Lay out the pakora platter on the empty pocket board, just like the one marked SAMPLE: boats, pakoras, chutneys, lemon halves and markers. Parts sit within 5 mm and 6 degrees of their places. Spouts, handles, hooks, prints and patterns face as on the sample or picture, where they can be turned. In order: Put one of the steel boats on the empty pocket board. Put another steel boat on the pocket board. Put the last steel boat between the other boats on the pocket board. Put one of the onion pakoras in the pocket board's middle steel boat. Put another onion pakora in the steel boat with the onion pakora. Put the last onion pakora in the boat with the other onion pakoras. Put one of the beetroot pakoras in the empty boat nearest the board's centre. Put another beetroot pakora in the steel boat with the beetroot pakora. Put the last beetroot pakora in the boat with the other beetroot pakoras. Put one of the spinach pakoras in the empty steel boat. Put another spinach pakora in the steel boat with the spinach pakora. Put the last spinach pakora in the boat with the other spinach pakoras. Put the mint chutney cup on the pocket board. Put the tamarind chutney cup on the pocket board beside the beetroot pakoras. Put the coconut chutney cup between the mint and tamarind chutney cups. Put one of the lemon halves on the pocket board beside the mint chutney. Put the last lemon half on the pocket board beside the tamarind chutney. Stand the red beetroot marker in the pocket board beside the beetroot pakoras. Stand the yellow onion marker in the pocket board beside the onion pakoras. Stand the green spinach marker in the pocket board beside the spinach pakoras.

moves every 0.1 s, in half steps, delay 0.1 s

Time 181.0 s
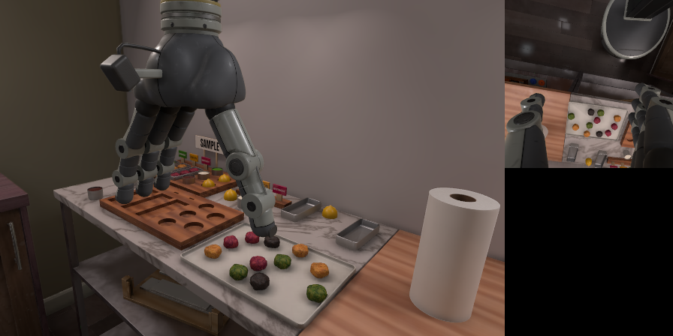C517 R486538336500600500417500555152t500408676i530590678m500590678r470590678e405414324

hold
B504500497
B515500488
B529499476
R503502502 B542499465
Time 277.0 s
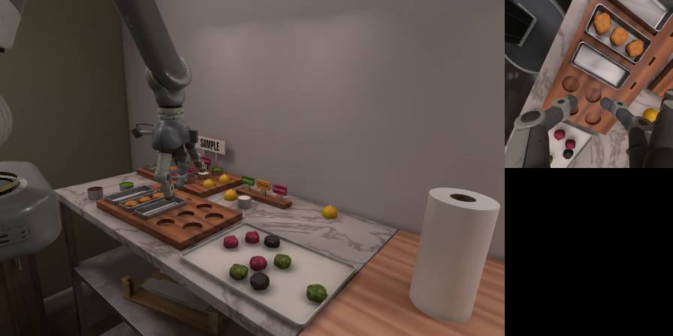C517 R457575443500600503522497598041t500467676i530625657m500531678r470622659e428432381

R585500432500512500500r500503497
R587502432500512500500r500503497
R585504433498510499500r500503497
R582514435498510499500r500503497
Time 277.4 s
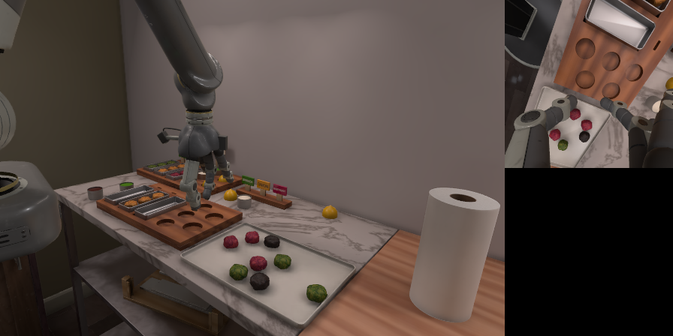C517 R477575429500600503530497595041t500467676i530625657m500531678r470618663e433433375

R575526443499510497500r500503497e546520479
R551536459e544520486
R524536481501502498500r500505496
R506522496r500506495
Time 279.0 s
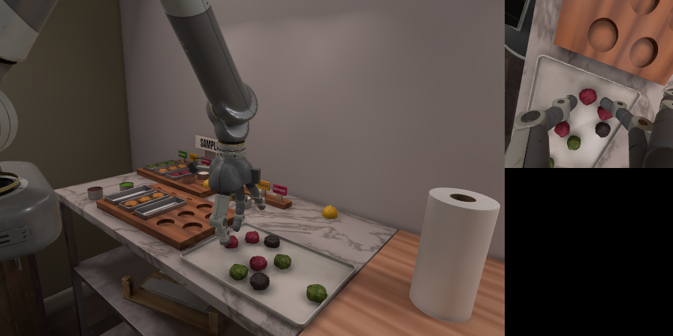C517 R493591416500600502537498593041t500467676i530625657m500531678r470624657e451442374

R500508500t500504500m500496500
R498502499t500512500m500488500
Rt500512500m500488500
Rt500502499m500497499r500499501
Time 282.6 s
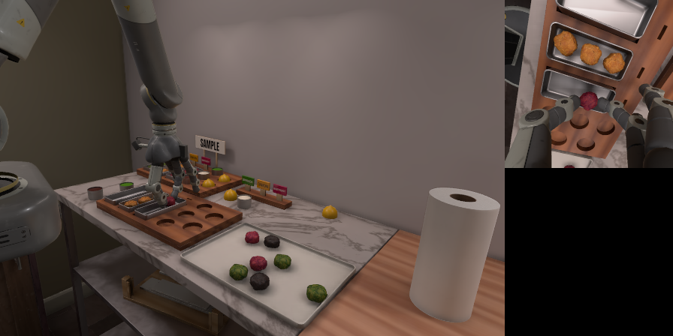C517 R447588459501600502539498592029t500473676i530595676m500525678r470594676e434440399

R500512500
Rt500506498i500499500m500492498
Rt500502499m500497499
Rt500499500i500501500m500501500
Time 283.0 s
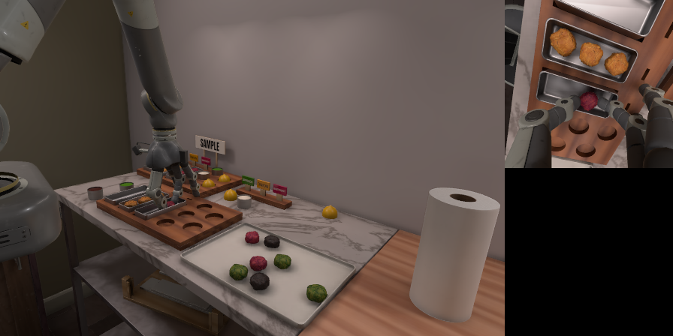C517 R447590459501600502539498592029t500473676i530595676m500525678r470594676e435441400

R500498500t500498500i500501500m500502500
Rt500497500m500502500
R500498500507500498500
R501498498515500493500t500498500m500501500
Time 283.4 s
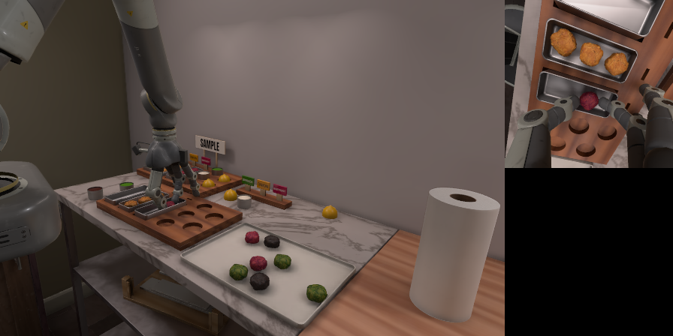C517 R447590459501600502539498592033t500471676i530596676m500527678r470594676e434441400

R500496496523500489500
R499496497528500489500
R501496498522500491500
R501496503515498493500t500499500
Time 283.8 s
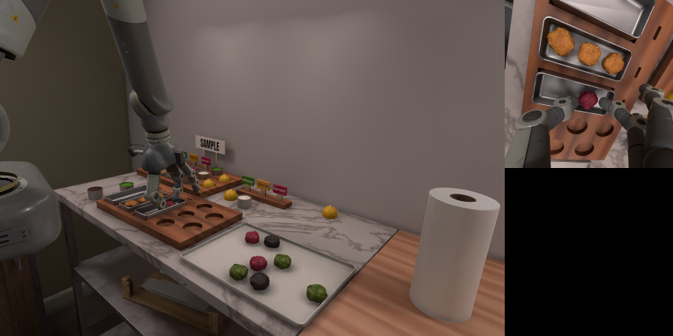C517 R447589459507598518538481590035t500470676i530596676m500528678r470594676e429437397

R505498510
R506500517503500499500
R508500518i500507497r500507497
R508500518i500517491r500518490
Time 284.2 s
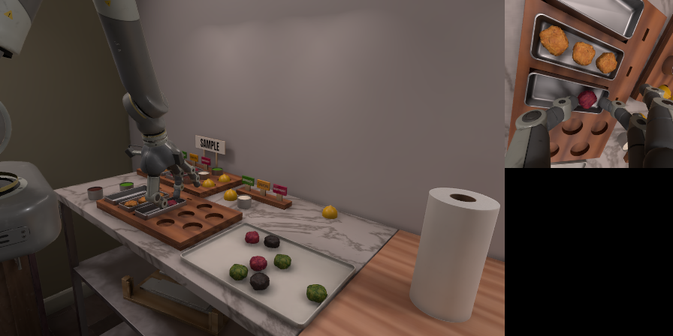C517 R448589461510596525537473589036t500469676i530596676m500528678r470594676e426436397

R506500513i500517490r500518489
Ri500512492m500505501r500513492
Rm500507502
Rm500507502
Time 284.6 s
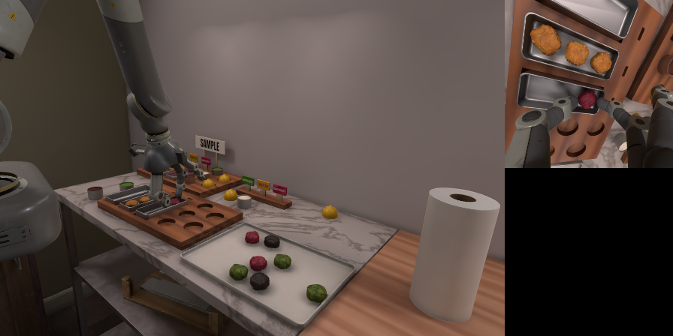C517 R449589463510596525537473589032t500469676i530613667m500524677r470612666e427437398

Rm500508502
hold
Rm500507502
Rm500507502
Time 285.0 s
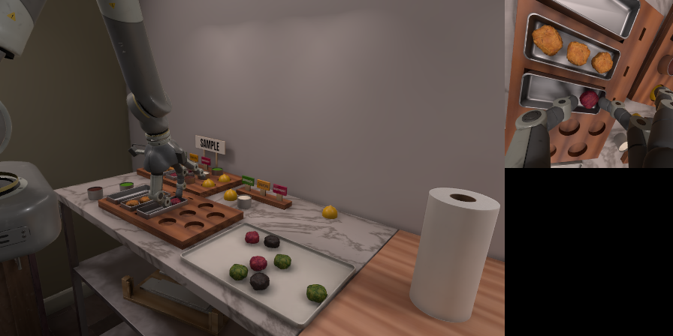C517 R449589463510596525537473589036t500469676i530615665m500528678r470615665e427437398

hold
hold
hold
R501498498
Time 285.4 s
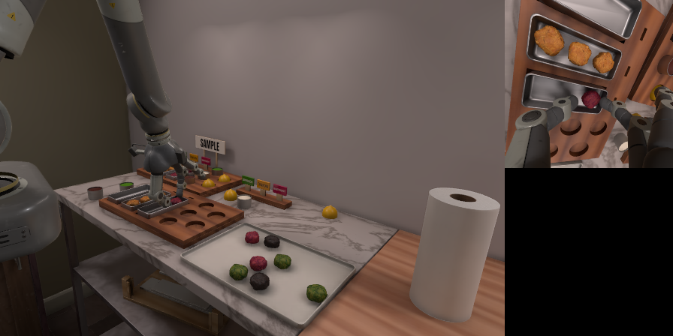C517 R449589463510596525537473589038t500469676i530615665m500530678r470615665e427437398

R499492497
R499472497m500503500
R501452496500498500500t500498500i500503497m500500499r500503497
R516444480496490499500i500506495m500498499r500506495
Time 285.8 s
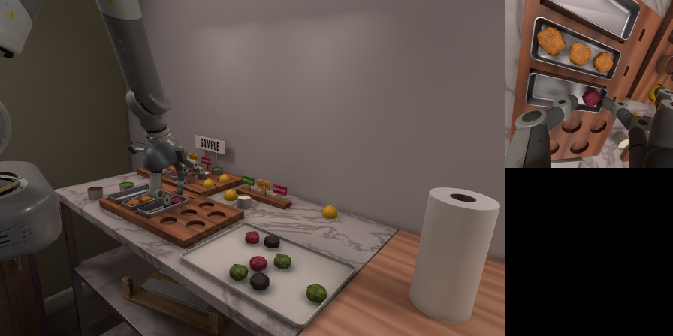C517 R449586463510596525537473589042t500469676i530615665m500534679r470615665e427435395

R533450463492480499500i500508494m500498499r500508494e496482441
R544468450490472498500i500506495r500507495e501488451
R549486444488466498500i500504497r500504497e514496463
R555496439487464500500e525502469
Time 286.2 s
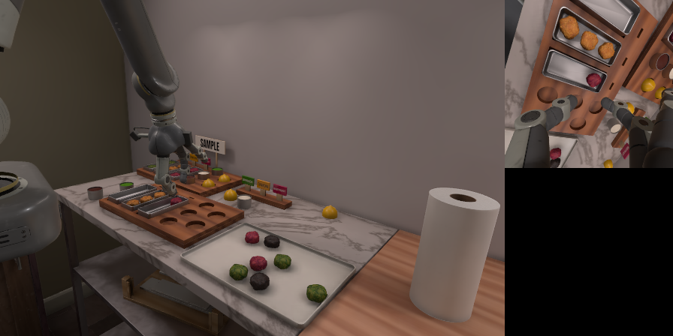C517 R455576456509597522524476594042t500467676i530624658m500532678r470623658e425432383

R555500439487464500500i500504496e528504470
R553500439487464500500i500502498e528506472
R555500439487464500500i500502498
R555500437489464500500i500503497
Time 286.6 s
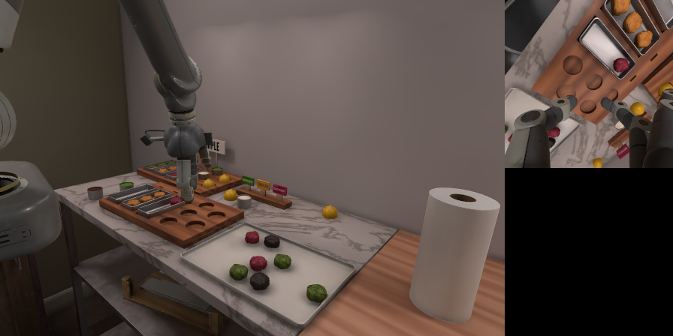C517 R468575441504599514493486599042t500467676i530622659m500532678r470624657e432433374

R555500437489464502500
R555500439489466502500
R553502439490466503500
R553500439490464503500
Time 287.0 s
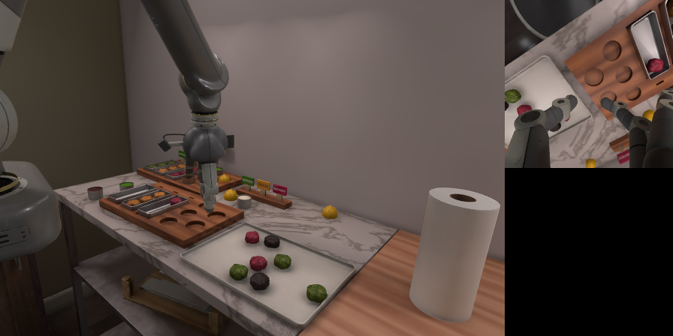C517 R479575429500600508470493595042t500467676i530622659m500532678r470624657e437434370

R553498439490464503500
R555500439490464503500
R555500439490464505500
R555500439492464505500
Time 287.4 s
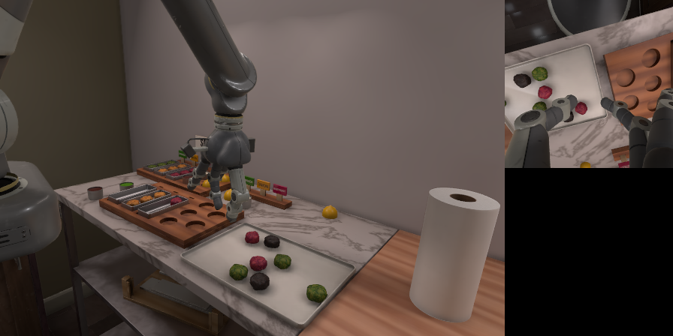C517 R491575415496600501445497583042t500467676i530622659m500532678r470624657e443437364

R553502439492464505500
R552510441493464506500
R551522444493466506500
R537534458493476506500
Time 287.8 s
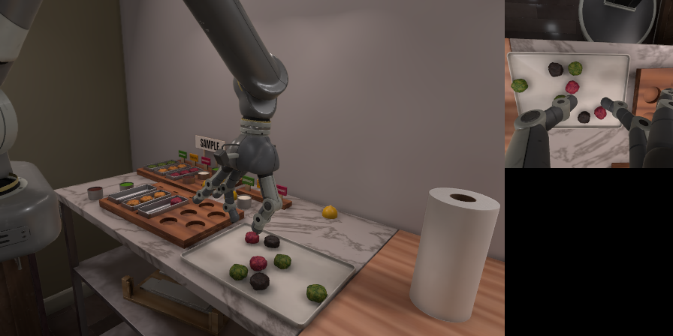C517 R503576401492599494424498565042t500467676i530622659m500532678r470624657e451441359

R522538476495488502500
R507528492498494499500
R501510498
hold
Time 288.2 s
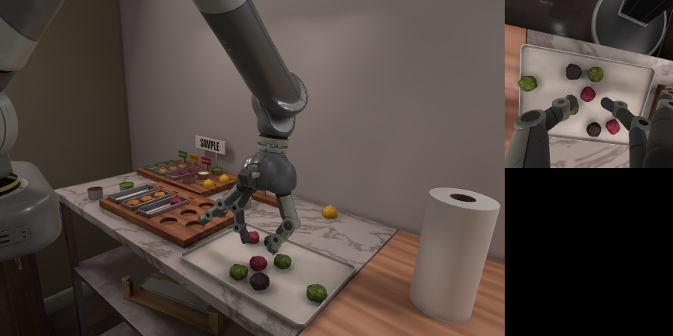C517 R508583395490599490416497554042t500467676i530622659m500532678r470624657e458447357

hold
hold
R500520500
R500538500500502500500
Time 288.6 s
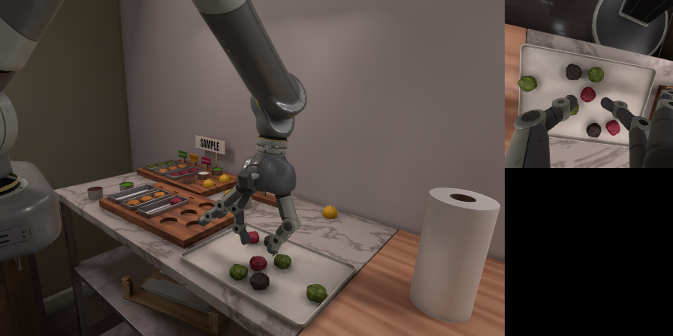C517 R508583395490599490416497554042t500467676i530622659m500532678r470624657e458447357

R501544503
R502536501
R498522499
R500508500t500504500i500502498m500496500
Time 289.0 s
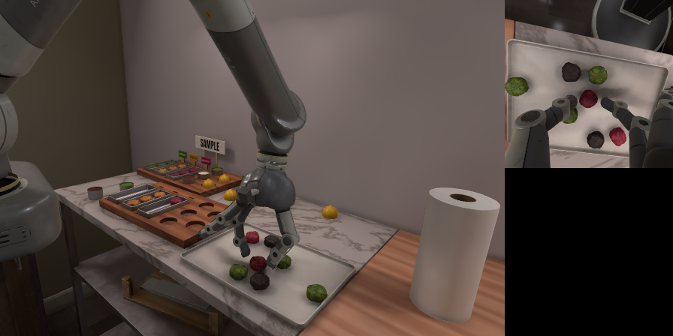C517 R508592395490599489417497555042t500467676i530622659m500532678r470624657e463451358

R500502500t500512500m500488500
R500502500t500512500
Rt500501500i500503497m500498500
Rt500502499i500502498m500495498r500499501
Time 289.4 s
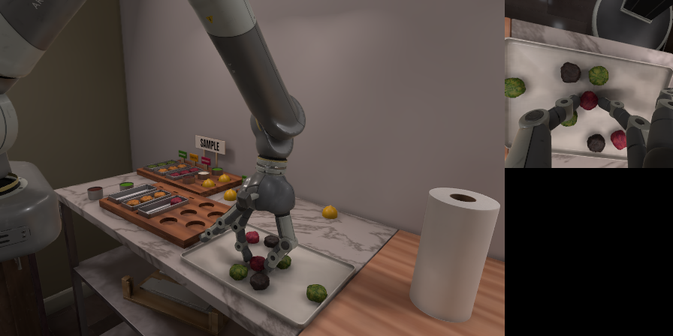C517 R508593395490599490417498555029t500473676i530621660m500526679r470624657e464452358

Rt500504498i500498502m500490496r500495505
Rt500507497i500494505m500489496r500491508
R500496500t500508497i500492506m500488496
R500476500i500492506r500492506
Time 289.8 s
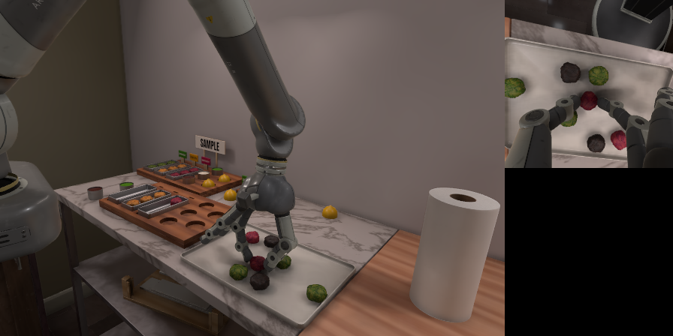C517 R508593395490599490417497555028t500473676i530617664m500525678r470618663e464452358

R494452504500498500500i500494504r500492506e474476490
R473440522502486501500i500494504r500492505
R451444539502476501500i500494504r500493504
R435464555501468498500i500494503
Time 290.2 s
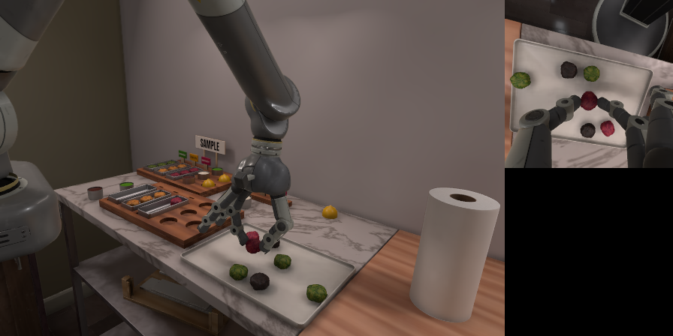C517 R503581399491599490412497547028t500474675i530608670m500525677r470607670e455445358

R426484562501464498500i500496502r500494503
R424496561502464501500i500497502r500493504
R424500561502462501500t500507498i500495503r500493504
R423500563502462501500
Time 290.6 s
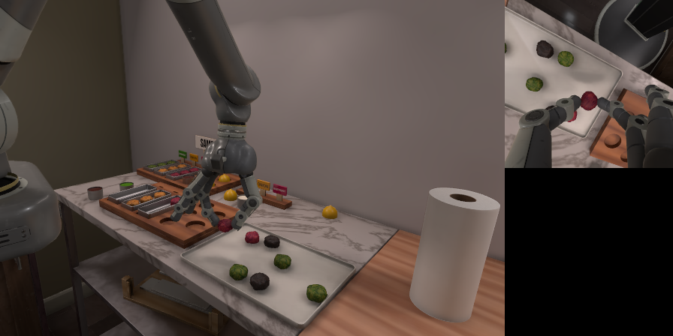C517 R488579411495599489403498524027t500474675i530604673m500525677r470601674e450441363

R423500563500464500500i500499500r500497501
R426500562500464500500i500500499
R426500562500462500500i500499500r500498501
R425500564499462502500i500497501r500498501
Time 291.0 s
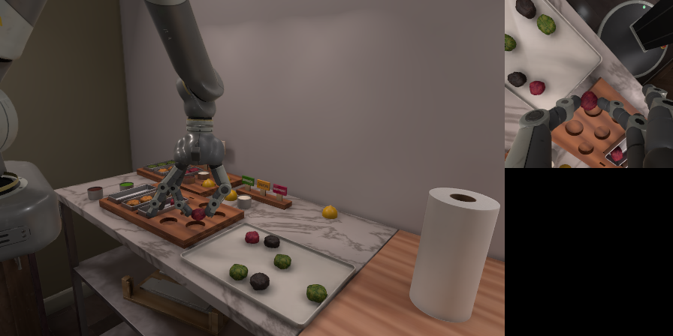C517 R472579425499599488400499495027t500474675i530600674m500525677r470597675e446439370

R424500561499464502500i500495502
R424500561500464500500e500506534
R424500561500462500500
R426502560499464502500
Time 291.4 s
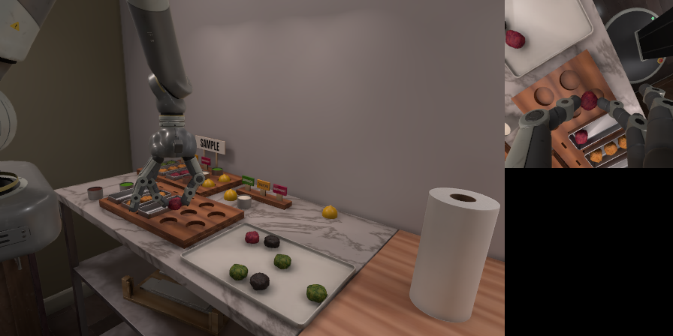C517 R455579438503599487406499467027t500474675i530595676m500525677r470595676e445439378

R431508558499466502500
R447514544499474502500
R466520528500484500500
R484514513500492500500
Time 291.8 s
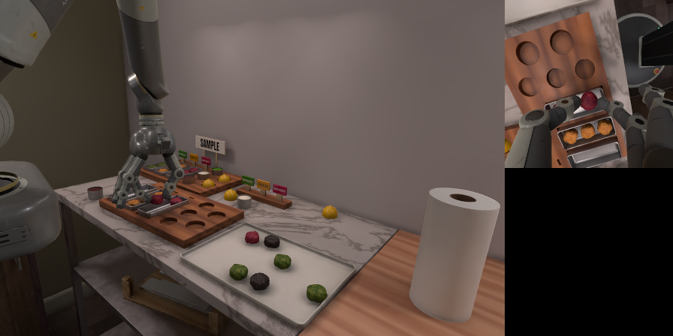C517 R441582449505599487416497446027t500474675i530595676m500525677r470595676e446442388

hold
hold
hold
hold
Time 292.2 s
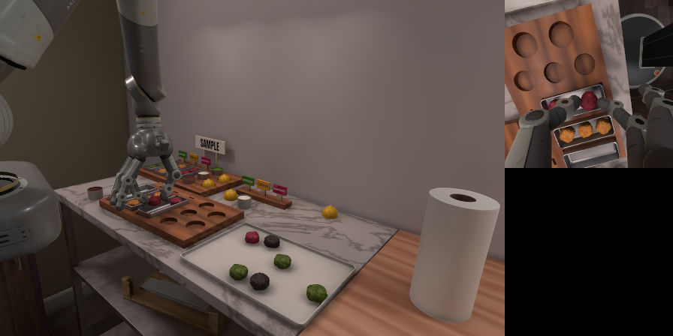C517 R440583450506599487417497445027t500474675i530595676m500525677r470595676e447444391

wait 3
R508504507
R512510513
R508520512
R500528504
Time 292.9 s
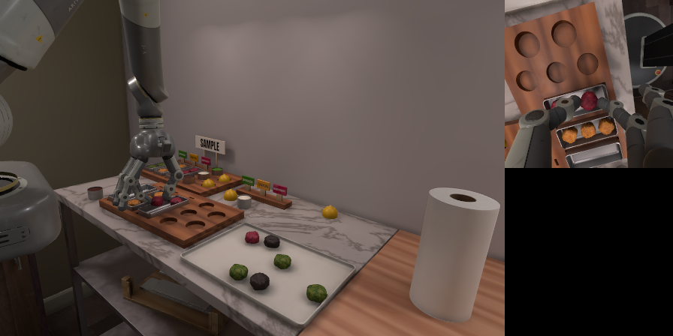C517 R442584452505599487417497445027t500474675i530595676m500525677r470595676e449446393

R500528500
R501524498
R501512498
R501504498t500505499m500491498
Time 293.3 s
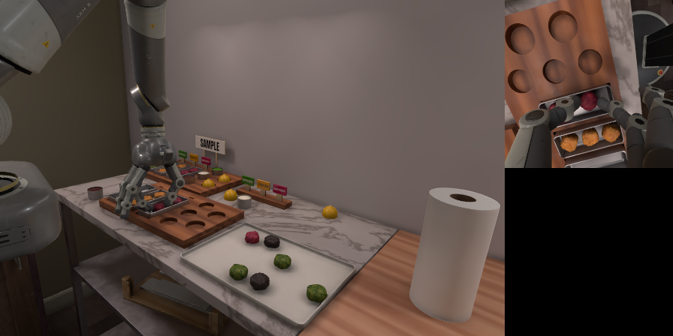C517 R442590453505599487417497445027t500474675i530595676m500525677r470595676e451448396

R501500498t500502499m500497499
R501498498t500499500m500501500
Rt500498500m500502500
Rt500497500m500502500
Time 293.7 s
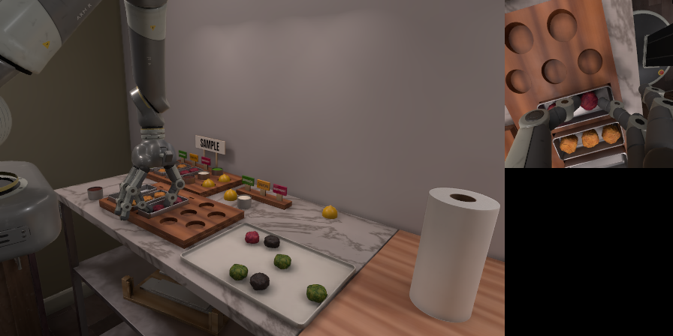C517 R442590452506599487417497444029t500474675i530595676m500526678r470595676e451448396

R502498501495500507500t500497500
R504496501491500514500
R504496501486502520500t500498500
R502496501485500524500t500498500
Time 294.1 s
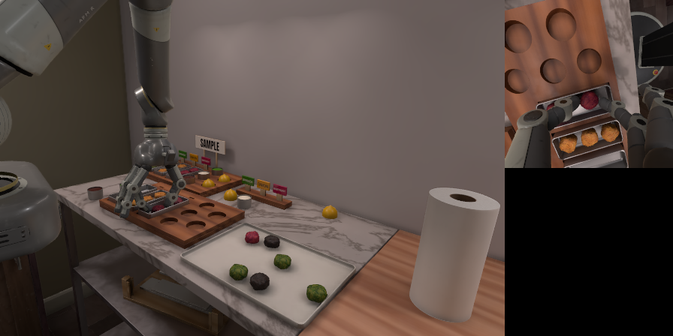C517 R442589452501599483417491445033t500472675i530595676m500528678r470595676e453450396

R500498500488500521500t500498500
R498498499490500515500
R489498494
R485500490i500502499r500502499
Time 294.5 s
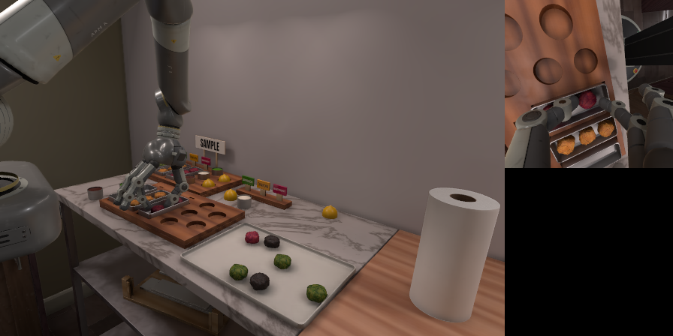C517 R441589452485595473420473447035t500470675i530595676m500528678r470595676e461457397

R481500487i500515492r500515492
R483500489i500517491m500501500r500522487
R489500494i500516490r500516490
Ri500512492m500504501r500510493
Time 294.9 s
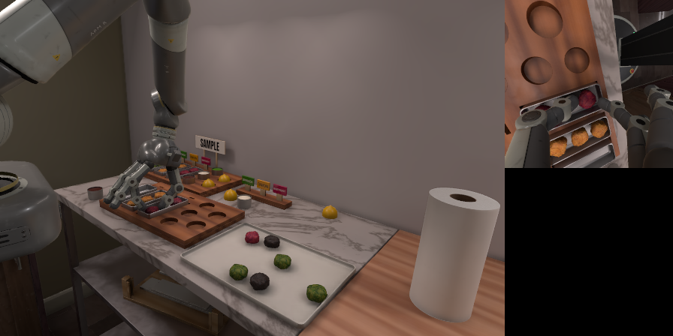C517 R438589450485595473420473446032t500470675i530607670m500525677r470608670e460456396

Rm500505501
Ri500504497m500506502
Rr500501499
R501498498m500506502
